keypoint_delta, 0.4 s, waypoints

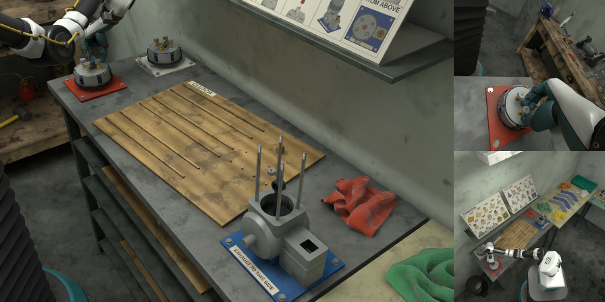R -409 658 1329, 0 100 0, -100 0 10, 13, tips 15 32 124, 24 60 125, 6 59 126, -10 40 66, -22 39 59. Base. Camera 759, 0 61 79, 100 0 0

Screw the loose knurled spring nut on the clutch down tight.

R501500498479501488518501512t502517494i498492497m499493496r500500497l501501497 B500500500
